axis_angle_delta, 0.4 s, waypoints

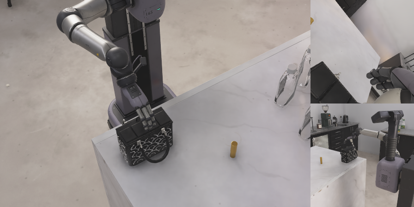R 620 -327 1139, 11 0 -99, 99 0 11, 81, tips 11 -20 98, 18 99 98, 3 99 100, -11 100 97. Camera 1461 -714 2324, -56 29 -77, 51 86 -5

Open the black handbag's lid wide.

position: -1.6 -0.5 0.8; rotation: -0.34 0.94 -0.01 0.8; gripper: 8.1; thumb: 0.0 -0.2 -0.1; index: 0.0 0.2 -0.1; middle: 0.0 0.1 -0.1; ring: 0.0 0.2 -0.1
